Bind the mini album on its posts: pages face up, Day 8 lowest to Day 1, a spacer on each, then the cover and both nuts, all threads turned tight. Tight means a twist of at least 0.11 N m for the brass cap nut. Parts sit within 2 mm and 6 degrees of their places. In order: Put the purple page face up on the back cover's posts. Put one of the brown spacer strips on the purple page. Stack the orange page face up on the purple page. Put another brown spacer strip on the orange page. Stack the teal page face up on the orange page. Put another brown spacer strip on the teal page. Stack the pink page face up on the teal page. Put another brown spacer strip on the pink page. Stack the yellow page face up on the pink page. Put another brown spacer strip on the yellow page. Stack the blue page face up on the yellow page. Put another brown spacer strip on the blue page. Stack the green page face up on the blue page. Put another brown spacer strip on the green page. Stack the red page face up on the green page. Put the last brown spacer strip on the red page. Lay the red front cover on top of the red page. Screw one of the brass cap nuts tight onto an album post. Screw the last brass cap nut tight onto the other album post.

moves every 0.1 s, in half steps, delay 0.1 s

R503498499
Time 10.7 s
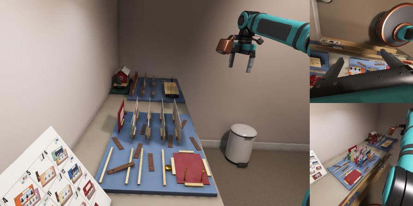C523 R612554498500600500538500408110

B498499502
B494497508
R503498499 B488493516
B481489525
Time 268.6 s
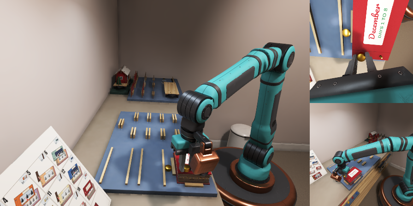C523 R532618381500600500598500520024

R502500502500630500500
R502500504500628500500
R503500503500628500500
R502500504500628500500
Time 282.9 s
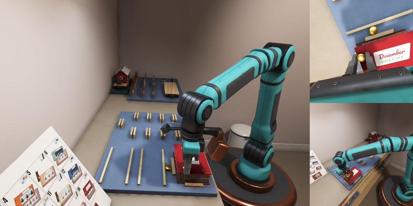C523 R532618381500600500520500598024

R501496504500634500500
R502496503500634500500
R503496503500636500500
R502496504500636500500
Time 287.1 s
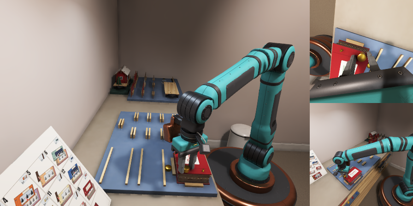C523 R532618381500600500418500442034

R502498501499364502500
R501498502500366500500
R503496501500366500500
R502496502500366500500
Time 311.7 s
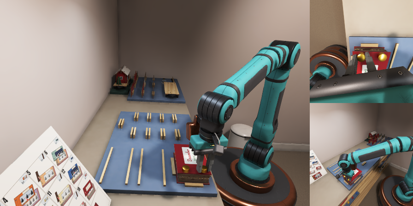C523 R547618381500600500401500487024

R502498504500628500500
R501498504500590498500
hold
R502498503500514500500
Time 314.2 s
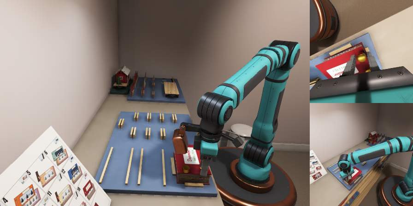C523 R547618381500600500489500401034

R502498502498364500500
R501496503498364499500
R502496501500364500500
R502496501500364500500
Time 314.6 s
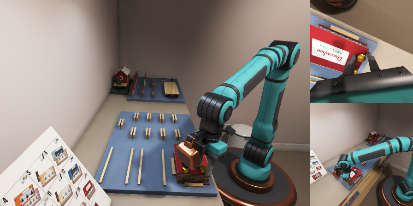C523 R547618381500600500566500425034

R501498502500364500500
R502498504500364500500
R503498503498364500500
R502496502500364500500
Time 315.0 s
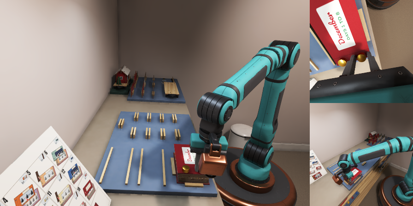C523 R546618381500600500600500499034

R502496502500364500500
R502496501500364500500
R502498501500364500500
R501498501500364500500
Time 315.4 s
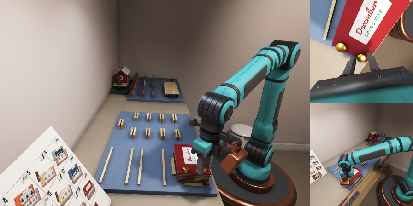C523 R547618381499600500568501573034

R501498502502364499500
R501496502502370499500
R500496502500410500500
R502496502500454500500
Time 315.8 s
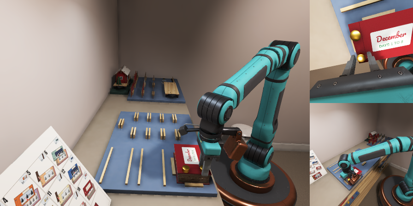C523 R547618381500600500492500600034

hold
R502498501500498500485
hold
hold
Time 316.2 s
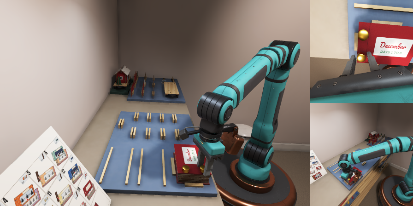C523 R547618381500600500472500596028

R501498502
R501498502500508500500
R501498502500544500493
R501498502500586500504
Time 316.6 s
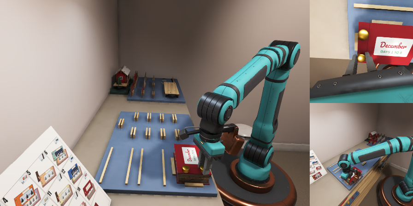C523 R547618381500600500475500597024

R502498502500618500500
R502498502500628500500
R502498502500630500500
R501498502500628500500
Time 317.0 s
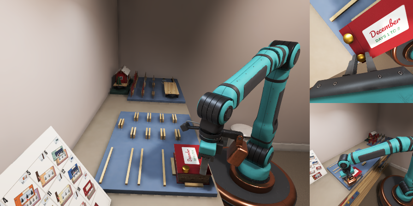C523 R547618381500600500542500591024

R502498503500630500500
R503498503500630500500
R500498503500630500500
R501496503500630500500
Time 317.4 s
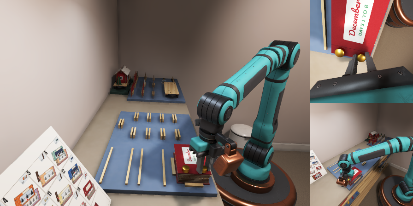C523 R547618381500600500594500533024

R501496502500630500500
R502496502500630502500
R502496502500628502500
R501496504500628500500
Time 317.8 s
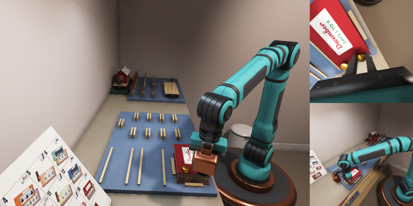C523 R547618381500600500590500456024

R502496503500630500500
R503496503500630500500
R500496503500630500500
R501496503500630500500
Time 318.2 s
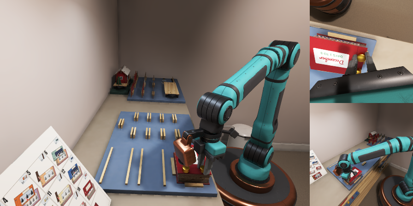C523 R547618381500600500531500405024

R502496502500630500500
R502496502500630500500
R502496502500630500500
R501496502500630500500
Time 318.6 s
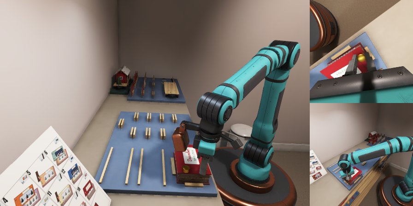C523 R547618381500600499454500411024

R501496502500630500500
R501496501500630500500
R501496503500628500500
R501496503500628500500
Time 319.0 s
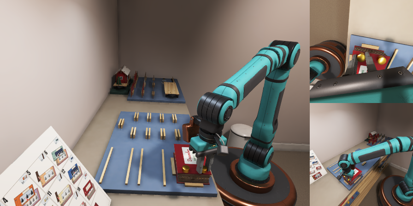C523 R547618381500600500404500471024

R502496502500630500500
R502496502500624500500
R502496502500586500500
hold
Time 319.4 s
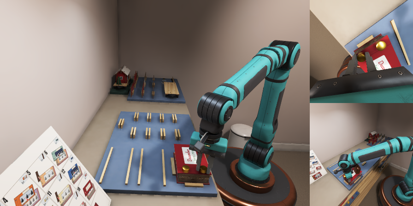C523 R547618381499600500411500546024

R501496502500512500500
hold
hold
R502496503500500500510
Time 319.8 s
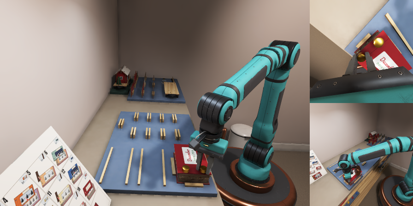C523 R547618381500600500416500555024

hold
hold
hold
R501498502500492500500
R501496502500454500500
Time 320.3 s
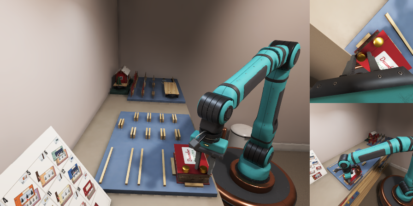C523 R547618381500600500416500555034

R501496502500410500500
R501496502500378500500
R501498502500368500500
R502498502500366500500
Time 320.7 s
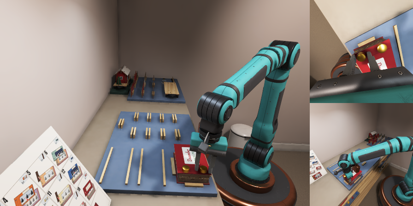C523 R547618381500600500401500514034

R502498502500366500500
R502498501500364500500
R502498501499364502500
R502498501499364502500
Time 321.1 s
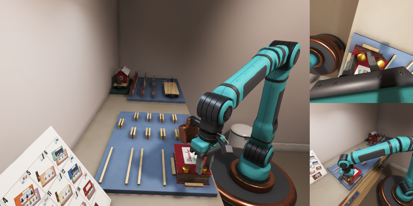C523 R546618381500600500422500437034

R503496503498366501500
R502496504500366500500
R501496502500366500500
R502496502500366500500
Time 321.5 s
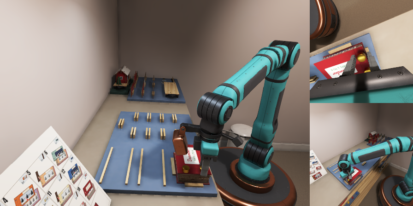C523 R547618381500600500494500400034

R502498502500364500500
R501498503500364500500
R501498503498364499500
R501496501499366499500
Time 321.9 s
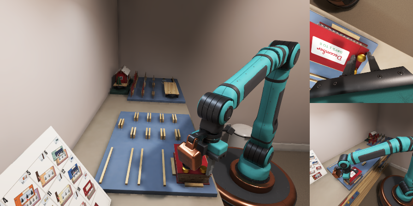C523 R547618381500600501570501428034

R501496502500366500500
R503496501500366500500
R502498502500366500500
R502498502500366500500
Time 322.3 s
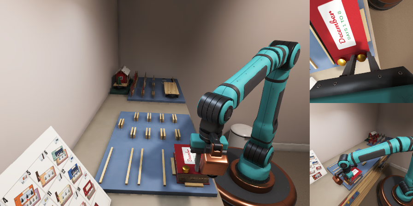C523 R547618381500600500600500502034

R501498502500364500500
R501496503500364500500
R500496503500364500500
R501496502500366500500
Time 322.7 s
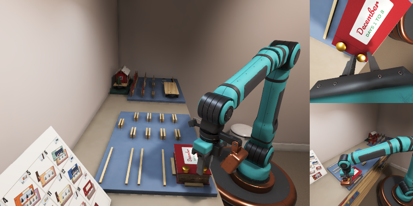C523 R547618381499600500566500575034

R501498502500366500500
R503498501502366499500
R502498502502372500500
R502496502500410500500
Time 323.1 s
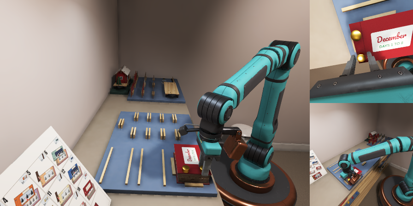C523 R547618381499600500489500599034

hold
R501496503500488500500
R502498501500500500485
hold
